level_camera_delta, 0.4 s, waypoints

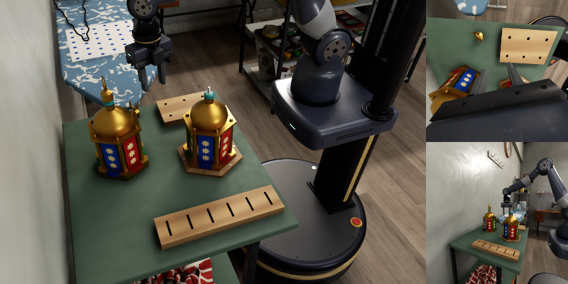R -159 541 811, 1 100 0, 76 -1 65, 44. Base. Camera 683, 0 68 73, 100 0 0

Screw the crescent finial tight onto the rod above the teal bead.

R425566531500479501500 B500500500
